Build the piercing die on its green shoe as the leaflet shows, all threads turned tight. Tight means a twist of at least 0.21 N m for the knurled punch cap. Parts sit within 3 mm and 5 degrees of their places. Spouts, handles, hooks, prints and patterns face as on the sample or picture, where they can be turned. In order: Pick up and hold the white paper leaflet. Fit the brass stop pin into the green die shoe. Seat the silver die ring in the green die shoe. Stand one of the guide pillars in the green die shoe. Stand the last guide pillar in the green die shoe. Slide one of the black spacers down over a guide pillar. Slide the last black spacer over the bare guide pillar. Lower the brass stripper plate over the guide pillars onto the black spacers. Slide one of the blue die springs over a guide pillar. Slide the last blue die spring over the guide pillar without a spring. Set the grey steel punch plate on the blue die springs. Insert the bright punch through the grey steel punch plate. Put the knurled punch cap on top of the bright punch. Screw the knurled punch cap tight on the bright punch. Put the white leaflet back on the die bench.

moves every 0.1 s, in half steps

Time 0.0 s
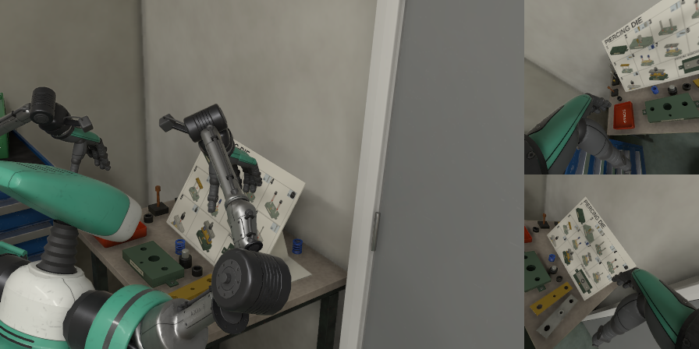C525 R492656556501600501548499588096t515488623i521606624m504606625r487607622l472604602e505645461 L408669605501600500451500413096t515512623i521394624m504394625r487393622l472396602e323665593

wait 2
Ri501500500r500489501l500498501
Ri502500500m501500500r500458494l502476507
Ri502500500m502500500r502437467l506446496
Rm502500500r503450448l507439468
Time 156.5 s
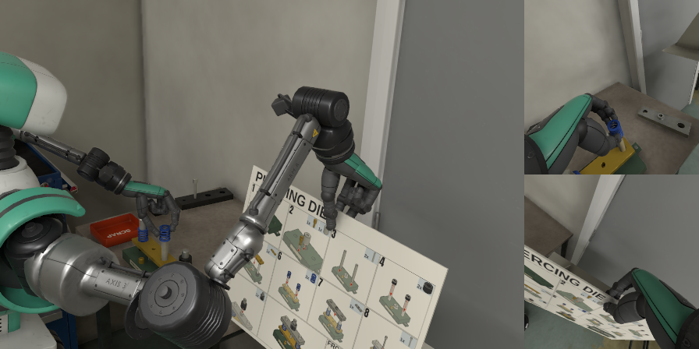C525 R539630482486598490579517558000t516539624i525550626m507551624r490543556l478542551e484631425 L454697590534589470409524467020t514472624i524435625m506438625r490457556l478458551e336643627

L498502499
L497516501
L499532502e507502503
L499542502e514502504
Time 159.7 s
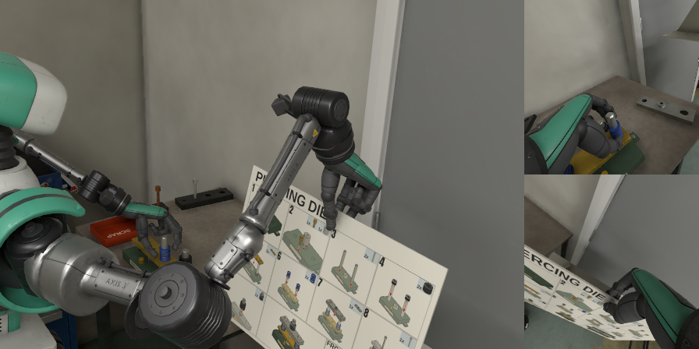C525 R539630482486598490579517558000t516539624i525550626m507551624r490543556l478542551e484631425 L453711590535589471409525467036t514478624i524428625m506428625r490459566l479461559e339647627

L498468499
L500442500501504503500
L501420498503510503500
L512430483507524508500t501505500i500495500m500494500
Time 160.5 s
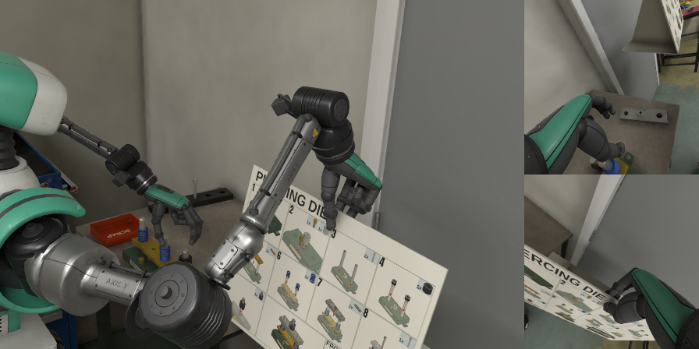C525 R540630482486598489579517558000t516539624i525550626m507551624r490543556l478542551e484631426 L465699577513596477402516510055t515488625i524418625m506418626r490459566l479461559e357636631

L560538426521550507500
L559538428522550506500e632484475
L557538429523548502500e624490464
L547540440521544498500
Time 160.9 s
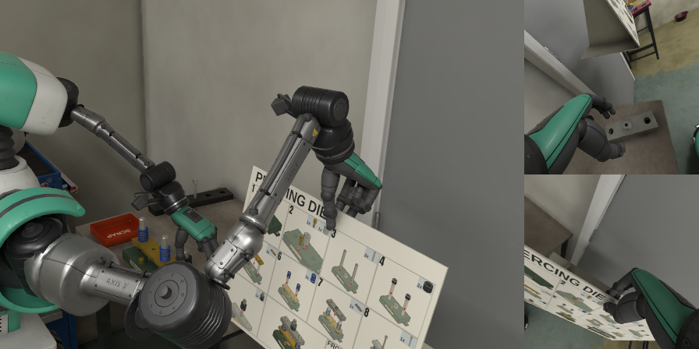C525 R539630482486598490579517558000t516539624i525550626m507551624r490543556l478542551e484631426 L477707562503600491412507547055t515488625i524418625m506418626r490459566l479461559e386632626

L531546461518538499500
L515544481512528497500
L503532493508518497500
L498520499
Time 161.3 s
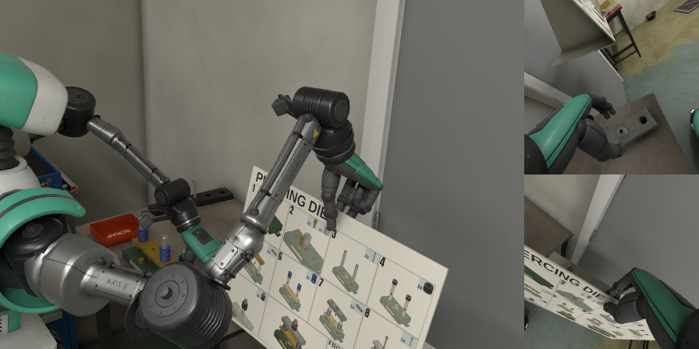C525 R539630482486598490579517558000t516539624i525550626m507551624r490543556l478542551e484631425 L480716558503600499422503563055t515488625i524418625m506418626r490459566l479461559e396637621

hold
hold
hold
hold
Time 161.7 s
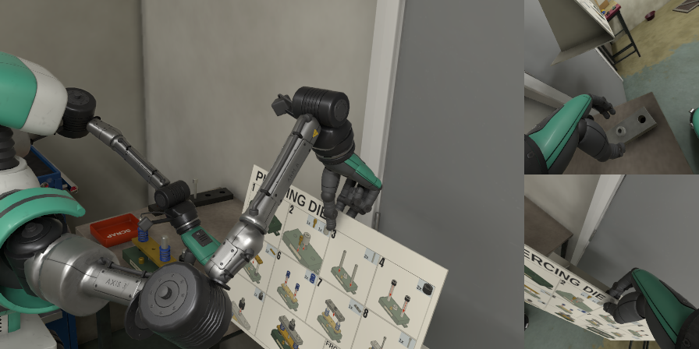C525 R539630482486598490579517558000t516539624i525550626m507551624r490543556l478542551e484631425 L480716558503600499422503562055t515488625i524418625m506418626r490459566l479461559e396637621

hold
L501514503
L505530504
L503538503e511514494
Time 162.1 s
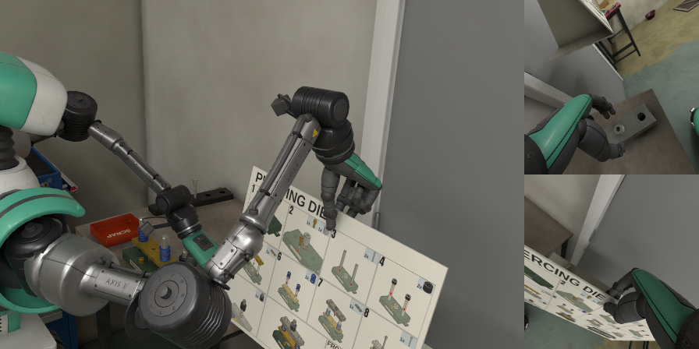C525 R539630482486598490579517558000t516539624i525550626m507551624r490543556l478542551e484631425 L481721559503600499422503562055t515488625i524418625m506418626r490459566l479461559e397639621

L500538500t500497500i500503500m500503500
L499530502t500495500i500505500m500505500
L497520501t500495500i500505500m500505500
Lt500495500i500505500m500505500
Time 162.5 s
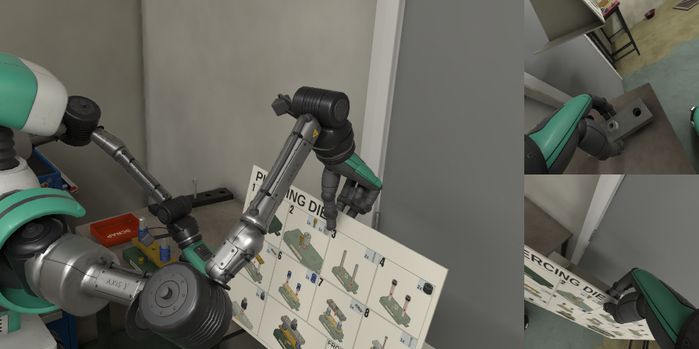C525 R539630482486598490579517558000t516539624i525550626m507551624r490543556l478542551e484631426 L481726559503600499422503563046t515484625i524423625m506423626r490459566l479461559e399642620

Lt500496500i500505500m500505500
L500498500t500496500i500505500m500506500
Lt500496500i500499500m500500499
Lt501488498i499505499m500506498r500500499l500500499
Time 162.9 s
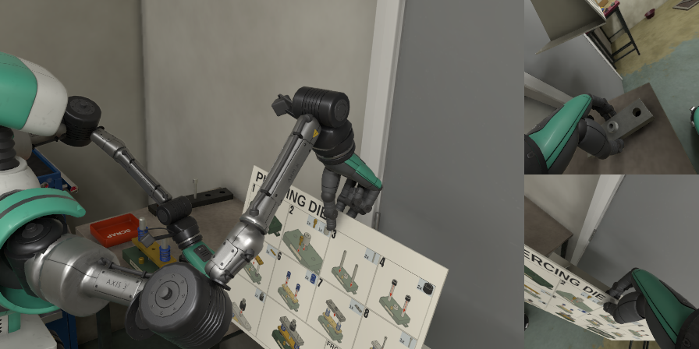C525 R540630482486598490579517558000t516539624i525550626m507551624r490543556l478542551e484631426 L481726559503600499422503563042t515481625i524425625m506425626r490459566l479461559e399642620

Lt502474494i498512498m500512496r500500497l500500497
Lt503465488i498518496m499518494
Lr500500497
Lt503465488i498519496m499519494r500500497l501499498
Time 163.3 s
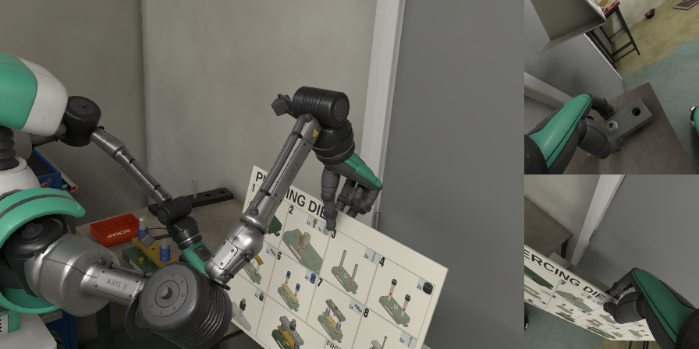C525 R539630482486598490579517559000t516539624i525550626m507551624r490543556l478542551e484631426 L481726559503600499422503563038t515479624i524426625m506426625r490459562l479460556e399642620

Li498519495l501499498
Lr500500497l500499498
hold
Lr500499497l500500498
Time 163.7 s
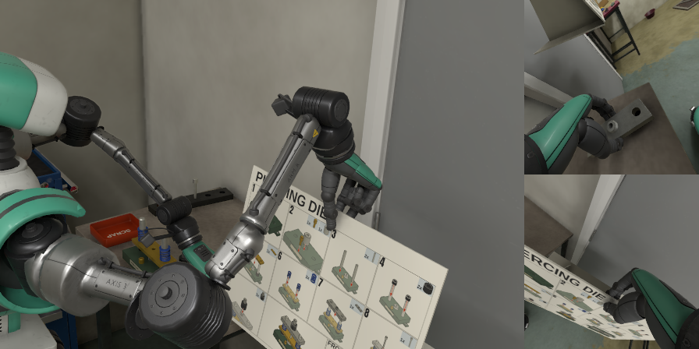C525 R539630482486598490579517558000t516539624i525550626m507551624r490543556l478542551e484631426 L481726559503600499422503562038t515479625i524426625m506426625r490459559l479459554e399642620

L498488499
L498476499r500499498l500499498
L500458500500492500500
L500444500500482500500r499499498l500499499
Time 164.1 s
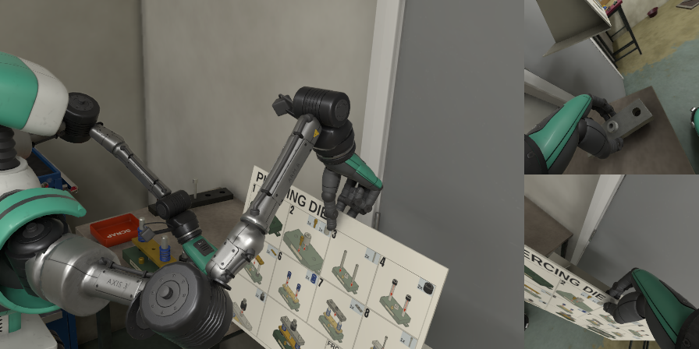C525 R540630482486598489579517558000t516539624i525550626m507551624r490543556l478542551e484631426 L481721559503600499419503559038t515479625i524426625m506427626r490458557l478458552e398640620

L498418499500470500500
L495400502500460500500
L484398515501452498500e467448509
L471410529500448500500e457450511
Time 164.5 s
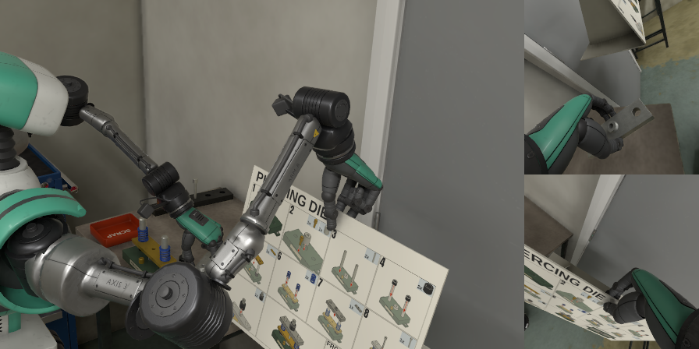C525 R540630482486598490579517559000t516539624i525550626m507551624r490543556l478542551e484631426 L479702562503600500405503532038t515479625i524426625m506427626r490458556l478458551e393630622

L455430550500448500500
L441450566500448500500
L430468576500450500500
L428474579500452500500e409498520
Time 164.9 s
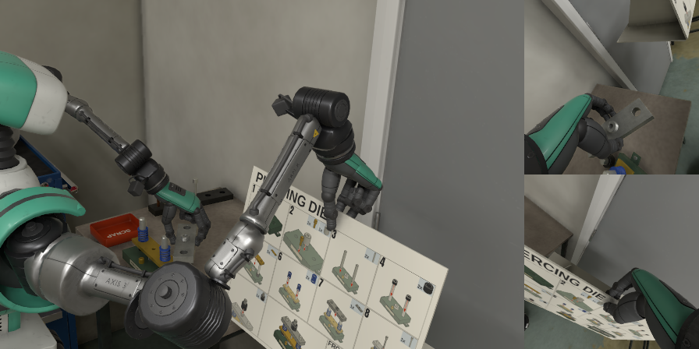C525 R540630482486598490579517558000t516539624i525550626m507551624r490543556l478542551e484631425 L466693576504600501400504495038t516479625i524426625m506427626r490458556l478458551e377626627

L428478581499452502500e407500515
L428478581499452502500e408504508
L427480579501454503500e413510502
L433484575501456503500e422510497
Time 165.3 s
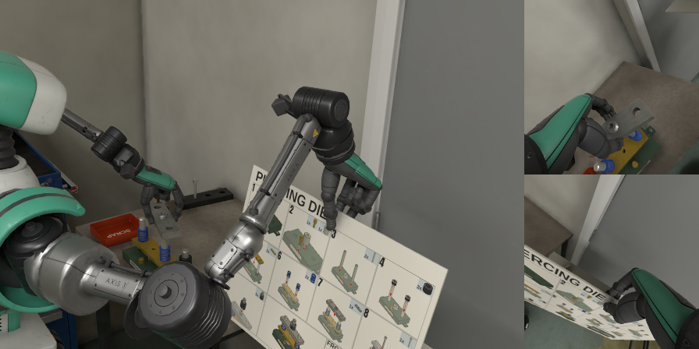C525 R539630482486598490579517558000t516539624i525550626m507551624r490543556l478542551e484631425 L452689594504600502408504461038t516479625i524426625m506427626r490458556l478458551e357627629

L447502557499460502500t502465487r500499500
L465516537500466500500
L484524517502476501500
L494522504501486503500
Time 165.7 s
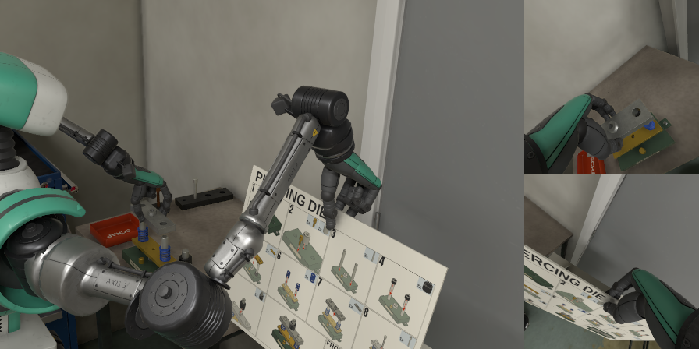C525 R539630482486598490579517558000t516539624i525550626m507551624r490543556l478542551e484632426 L445693601503600502419504441038t515479624i524426625m506427626r490457556l478458551e350630629

L498512499
hold
hold
hold
